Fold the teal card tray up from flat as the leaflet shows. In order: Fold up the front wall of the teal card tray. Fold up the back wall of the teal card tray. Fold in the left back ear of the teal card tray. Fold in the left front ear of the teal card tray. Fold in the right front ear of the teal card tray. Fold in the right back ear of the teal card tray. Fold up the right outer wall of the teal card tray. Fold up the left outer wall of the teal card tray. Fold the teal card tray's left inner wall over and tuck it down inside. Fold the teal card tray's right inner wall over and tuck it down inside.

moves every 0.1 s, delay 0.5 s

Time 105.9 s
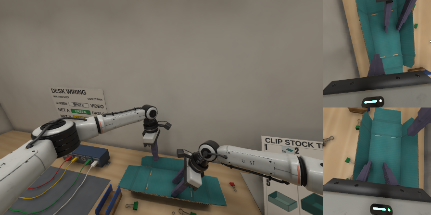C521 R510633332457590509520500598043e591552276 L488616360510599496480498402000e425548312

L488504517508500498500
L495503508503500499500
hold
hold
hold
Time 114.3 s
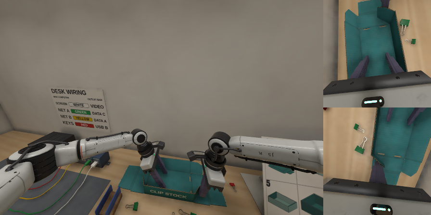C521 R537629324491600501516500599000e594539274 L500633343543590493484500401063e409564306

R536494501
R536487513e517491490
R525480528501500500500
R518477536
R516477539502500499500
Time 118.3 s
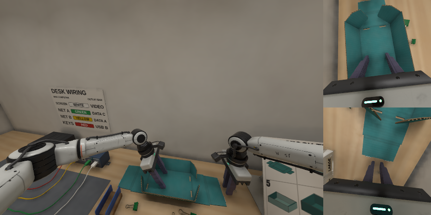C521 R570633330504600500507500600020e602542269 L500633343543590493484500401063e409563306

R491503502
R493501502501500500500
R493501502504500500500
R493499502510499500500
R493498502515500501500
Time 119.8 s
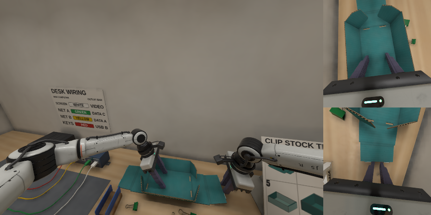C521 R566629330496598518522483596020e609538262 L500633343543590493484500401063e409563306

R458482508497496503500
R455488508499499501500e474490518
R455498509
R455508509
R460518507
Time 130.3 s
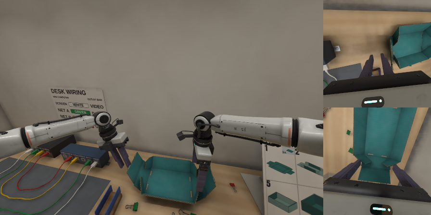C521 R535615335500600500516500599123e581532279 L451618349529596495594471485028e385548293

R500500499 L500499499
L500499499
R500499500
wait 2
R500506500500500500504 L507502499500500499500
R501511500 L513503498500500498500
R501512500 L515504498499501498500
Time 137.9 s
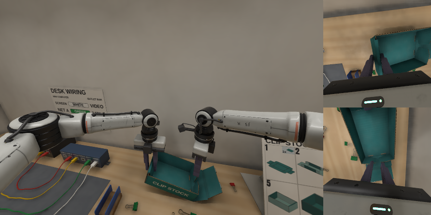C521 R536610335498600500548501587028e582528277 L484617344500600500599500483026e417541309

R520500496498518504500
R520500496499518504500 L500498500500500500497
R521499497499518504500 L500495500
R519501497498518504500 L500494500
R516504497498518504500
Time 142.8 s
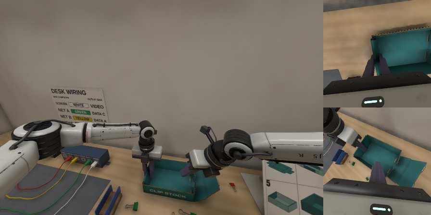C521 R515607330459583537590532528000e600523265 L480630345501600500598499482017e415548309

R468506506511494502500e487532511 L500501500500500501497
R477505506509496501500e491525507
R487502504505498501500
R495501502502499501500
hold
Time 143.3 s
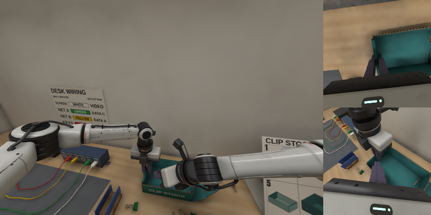C521 R488611332447569549581525553000e588534276 L478631345501600500598499483011e414548309

R500501501 L500501499500500500496
L500501499499500500508
hold
hold
hold
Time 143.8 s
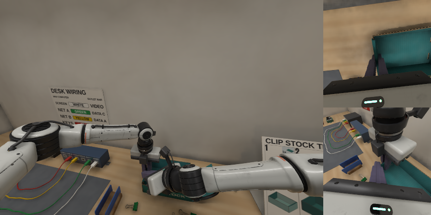C521 R476613334441561553576519562000e583544280 L478632345500600500598500483009e414548309

hold
hold
hold
R500505501
R500509501501501500500
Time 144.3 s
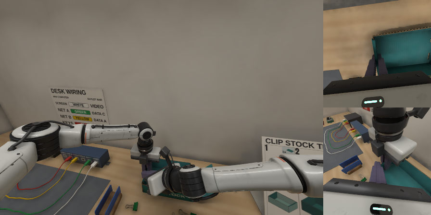C521 R476613334441561553576519562000e583545280 L478632345500600500598500483009e414548309

R500511501 L500501500500500500500
R500510501
R501512501499500499500
R501515501 L501501500
hold
R501516501
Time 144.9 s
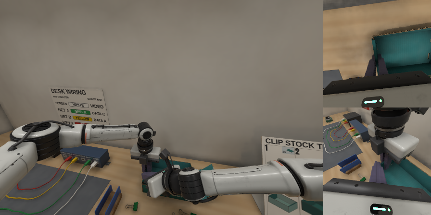C521 R476616334441560554576519562000e583547280 L478632345500600500598500483009e414548309

hold
hold
hold
hold
hold
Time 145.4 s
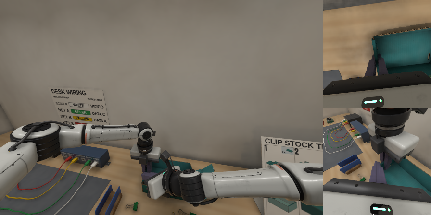C521 R476616335440559554576519562000e584550280 L478632345500600500598500483009e414549310

hold
hold
hold
hold
hold
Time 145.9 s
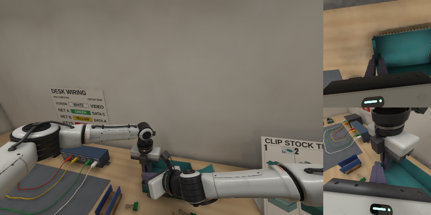C521 R476616335440559555576519562000e584550280 L478632345500600500598500483009e414548310

hold
hold
hold
hold
hold
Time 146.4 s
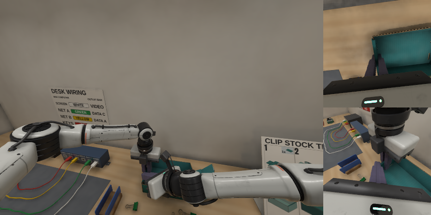C521 R476616335440559555576519562000e584550280 L478632345500600500598500483009e414548309

hold
hold
hold
hold
hold
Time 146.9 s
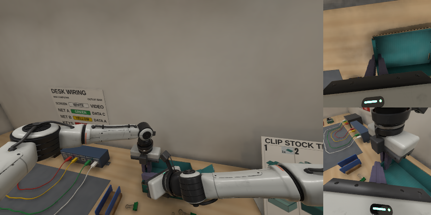C521 R476616335440559555576519562000e584550280 L478632345500600500598500483009e414548309

hold
hold
R501513501
R501506501
R503498500498500497500e496483502 Le501500501
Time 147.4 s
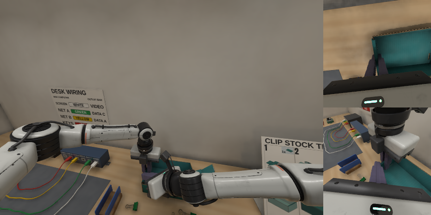C521 R476616335440559554576519562000e584550280 L478632345500600500598500483009e414548309

R516493497497496493500e500459498
R528490493496491489500e497435493
R531492494495490488500
R526496495495491489500
R521496499497494492500
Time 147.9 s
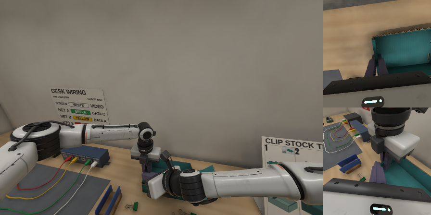C521 R476616335441560554576519562000e584549279 L478632345500600500598500483009e414548309

R512496503e483474493
R503499502e509506500
Re522523504
Re525529504
Re526532502
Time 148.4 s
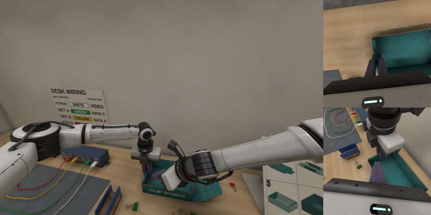C521 R490613332446574541569510572000e578519275 L479632345500600500598500483009e414549309

Re523534501
Re520534500
R506500500500498497540e514524499
R519500500498494492540e510506496
R527500501496490489540e505495496
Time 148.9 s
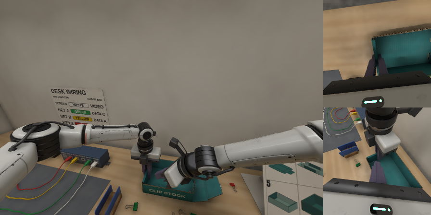C521 R491612332447575540568509573000e582520275 L478632345500600500598500483009e414549309

R528500501495489488540
R527500501495489487540
R526502501495489487540
R525503502496489487540
R526504503496489487540
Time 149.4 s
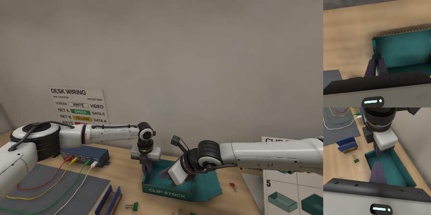C521 R497612332452580535564506576000e591533274 L478632345500600500598500482009e414549309

R526504503496489487524
R525505503495489487500
R524505504495489487500
R524505504496489486500
R525505504496490486500
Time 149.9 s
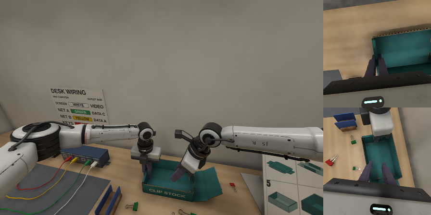C521 R512613333467593518547500588047e591532274 L478632345500600500598500483009e414549309

R525505505496490487500
R519507504496492490500
R509510502498496495500
R502512500500499498500
R501511500
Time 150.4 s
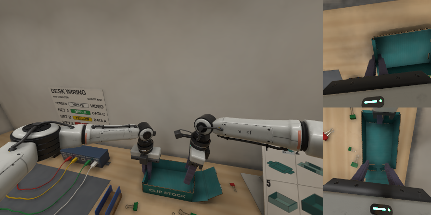C521 R526615335489599505527499596060e584532277 L478632345500600500598500483009e414549309

R500507500
hold
R498507501500500500486
R494508501
R492509502
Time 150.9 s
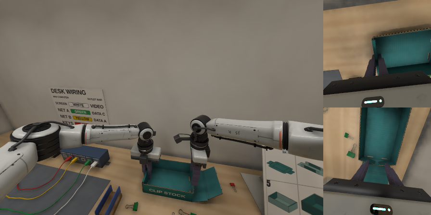C521 R532620336500600500517500598060e579534280 L478632345500600500598500483009e414549309

R494509501
hold
R498506499
hold
hold
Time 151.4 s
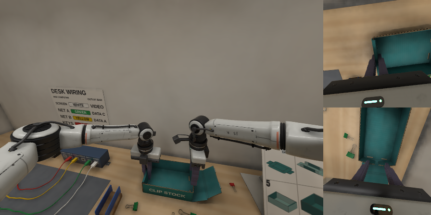C521 R531620337501600500517500598059e578534281 L478632345500600500598500483009e414549309

hold
hold
R498506499499500501506 L500501500500500500505
hold
hold
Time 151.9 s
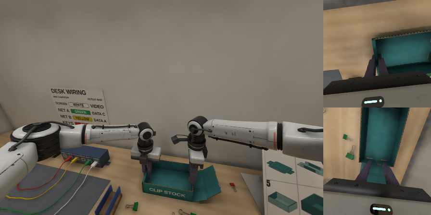C521 R531620337501600501518499598046e577535281 L478632345500600500598500483009e414549309

hold
hold
L500502501
R499507498 L500505501
L500508501
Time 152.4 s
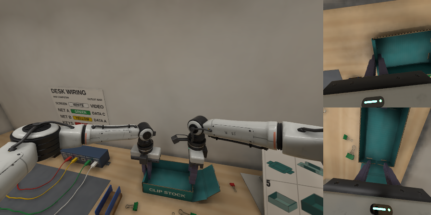C521 R530620337501600500518500598050e577535281 L478632345500600500598500483009e414549309

L500512501
L500515501
L500517500
L499515500
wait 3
L499510499499500500517
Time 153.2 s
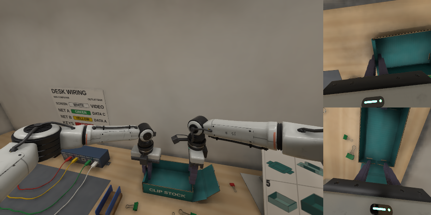C521 R530620337501600500517499598050e577535281 L479633345500600501598500483009e414549310

hold
hold
hold
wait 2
L504506499499500500500
L504502499
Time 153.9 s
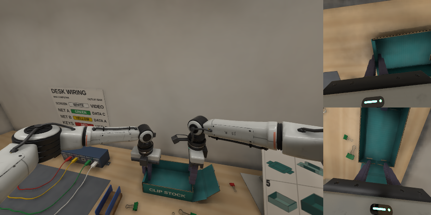C521 R530620337500600500517500598050e577535281 L479634345501600501598500483009e414550310

L504498499
L503498500
hold
hold
hold
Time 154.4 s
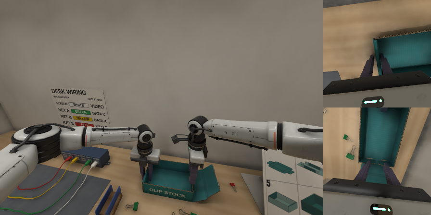C521 R531620337501600500517500598050e577535281 L478635345500600500599500483025e414550309

L500500501
L500500502
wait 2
L500498501
Re501503500 L500484502e499489500
L500468503e498480499
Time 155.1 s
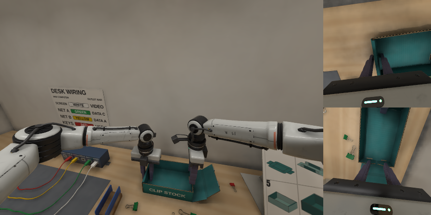C521 R530620337500600500517500598050e577534281 L479634345500600500598500483026e414550309

L500461502
L502465500
L509479498
L515495497
L511505499
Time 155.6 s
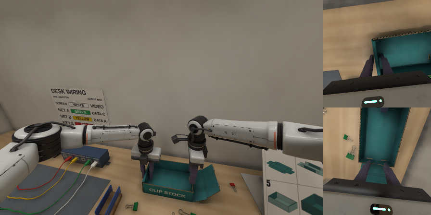C521 R530620337501600500517500598050e577534281 L479631345500600500598500483026e414548309

L504511500
L500515501
L500517501
R499502498 L499518501
R499497498499501500485 L498518501
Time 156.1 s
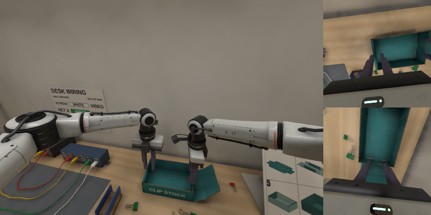C521 R530620337500600500517500598050e577534281 L482616345500600500598500483026e416541310

R501490500500508500500e502489497
R504484501500515500476 L498517501
R509484500500518501500 L498514501
R514485499500519501500 L498511501
R518485499499519502500
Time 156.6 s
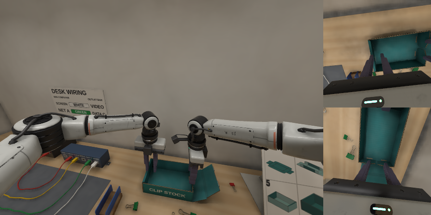C521 R530620337500600500517500598051e577535282 L483619345500600500598500483027e418543311

R521485498499518502500
R523488497499518502500 L499511501
R523491497499518502500
R523496497499518503500
R523500497499518503500
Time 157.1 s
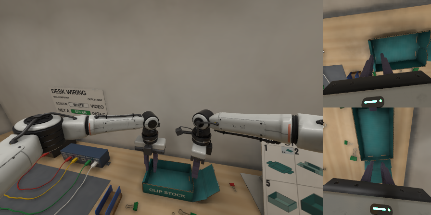C521 R534612335500600501543499590027e581529279 L483619345499600500599501483026e418543310

R524503497499518503500
R523503497499518503500
R523502497498518503500e515498488
R523503498498518502500
R521504499499518502500
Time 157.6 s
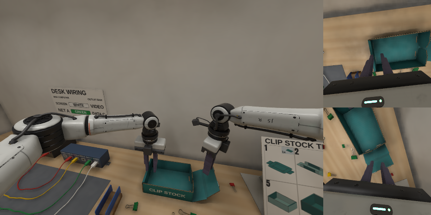C521 R547606333495600501571503570027e591525272 L483619345499600500599501483026e418543310

R517507498499518503500
R509512499498518503500
R503517500497518503500
R500518502497518503500
R500518502497518503500
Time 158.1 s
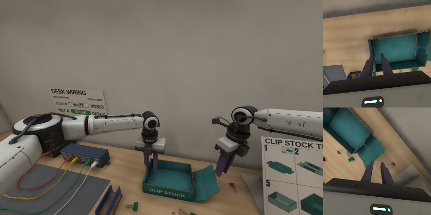C521 R560607331490599501591509541027e601525265 L483619345499600500599501483026e418543310

R500518501498517503500
R500516501498515503500
R500511501499510502500
R500505502
R500502501500501500500
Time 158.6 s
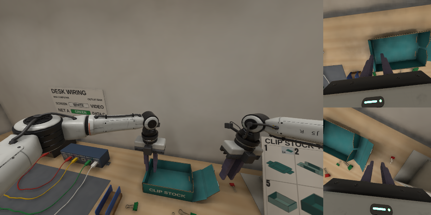C521 R564613330485599502599515506027e605528263 L483619345499600500599501483026e418543310

hold
hold
hold
hold
hold
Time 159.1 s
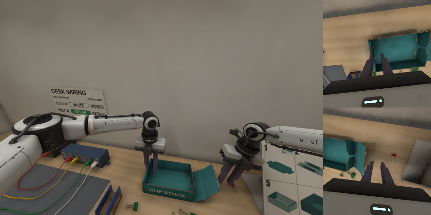C521 R564620330481598504597519483027e606531263 L483619345499600500599501483026e418543310

R499501503
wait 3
R488508503500500507500
R475511505501500514500
R464499508501500510500e495504505
R456485509
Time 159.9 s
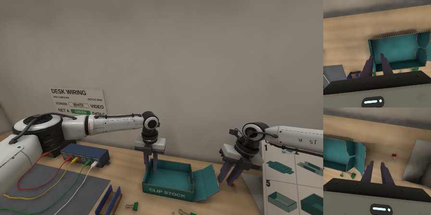C521 R564620331481598504597519483027e606531263 L483619345499600500599501483026e418543310

R455484509500500500500
R461490508
R466499507
R470504506
R478509505
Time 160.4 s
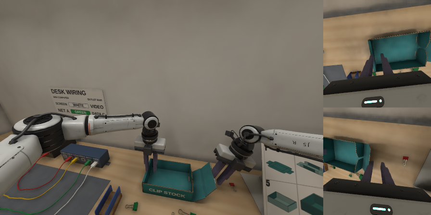C521 R551620333468595505593532484027e605535264 L483619345499600500599501483027e417543310

R486511504500500501500
R491511503501500502500
R494511502
R495513501499500496500
R495516501497500490500
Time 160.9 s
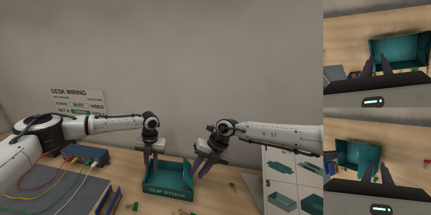C521 R533617336469595505593531483027e594532273 L483619345499600500599501483027e418543310

R496520501497500486500
R499524500497500484500
R500528500496500483500
R500528500496500485490
R502518500498500492500
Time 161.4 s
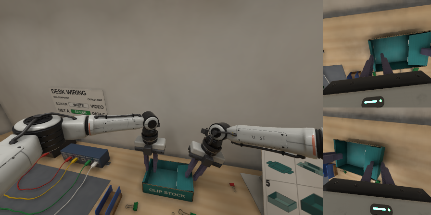C521 R529622337472596505594529483028e590534275 L483619345499600500599501483026e418543310

R504507499500500497472
R506503499
R506503500
R504503500
hold
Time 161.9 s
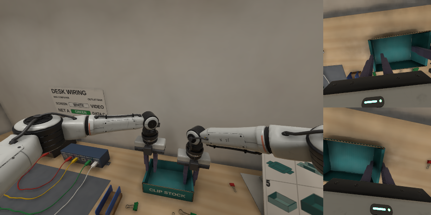C521 R528632337499600499598501482028e572535283 L483619345499600500599501483026e418543310

hold
R500503501499500500497
R500506501
R500508500
R500512500
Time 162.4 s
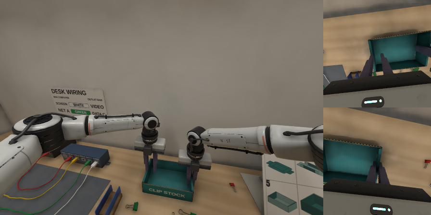C521 R530632337500600500598500482009e572534283 L483619345499600500599501483027e418543310

R500516500499500500505
R500519500
R500518500e498507501
Re498505501
hold
R500512500
hold
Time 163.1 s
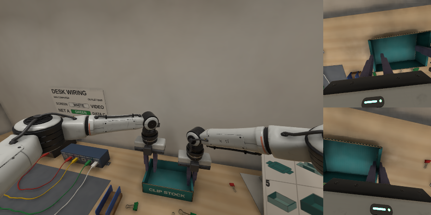C521 R530633337501600500598499482009e572535283 L483619346499600501599501483027e418543311

R500512500499499501517
hold
R500511500499500500500
hold
hold
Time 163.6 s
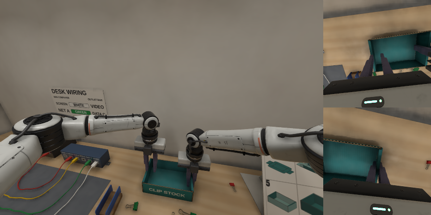C521 R530634337501600500598499482009e571535283 L483619346499600501599501483027e418543311

hold
R496506501
R496490501
R496471501
R501457502
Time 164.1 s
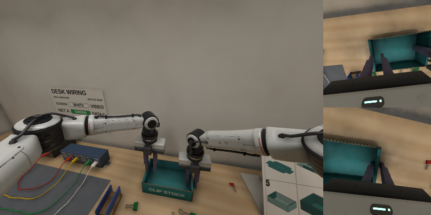C521 R531635337501600500598499482025e571535283 L483619346499600501599501483027e418543311

R500458502
R492476503
R485494504
R489506503
R496512502
R500516501
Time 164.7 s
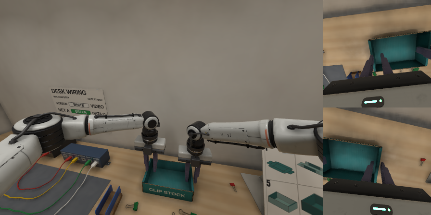C521 R530623336501600500598499483026e572529281 L483619345499600500599501483027e418543310

R501517501
R502519501
R502520501
hold
hold
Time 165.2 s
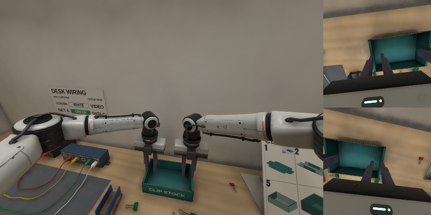C521 R526619337501600499598499483026e569528282 L483619345499600500599501483027e418543310

R502509501 L500504500
R504498501500499502520 L498496501499501499520
R512483499 L488482502
R522469496501500501537e520478488 L477468503500500499537
R526465490e523474485 L472465500e477482490
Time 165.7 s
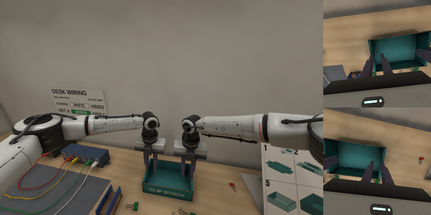C521 R526619338502600500598498482026e568529283 L483619346499600501599501483027e418543311

R527468486499500500540 L470469497500500500522
R527471485499500500524 L470471495
R524474486500500500508 L472474494
R515483490 L482484496
R506493496 L492494499499500501500
